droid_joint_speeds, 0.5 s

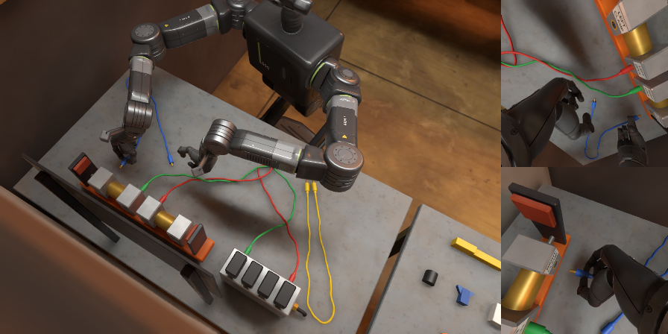R joints 97 20 -82 73 -119 96 -41, 656 -107 898, 29 38 -88, 19 -92 -34, 2, tips 17 34 106, 18 57 107, 7 45 62, -10 43 55, -22 42 51. L joints 117 38 -99 102 -74 65 -8, 531 45 975, 33 -82 -47, 14 -45 88, 14, tips 17 -26 107, 18 -68 108, 6 -43 74, -10 -41 66, -21 -39 60. Torso joints 197. Base. Camera 748 528 1943, -32 -30 -90, -72 69 2

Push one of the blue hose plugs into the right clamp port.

[0.02, -0.20, -0.01, -0.39, -0.02, -0.04, -0.04, 1.00, 0.000, 0.000, 0.000, 0.000, 0.000, 0.000, 0.000, 0.000, 0.000, 0.000, 0.000, 0.000, 0.000, 0.000, 0.000, 0.00, 0.00, 0.00, 0.00, 0.00, 0.00, 0.00, 0.85, 0.000, 0.000, 0.000, 0.000, 0.000, 0.000, 0.000, 0.000, 0.000, 0.000, 0.000, 0.000, 0.000, 0.000, 0.000, 0.000, 0.000, 0.000, 0.000]
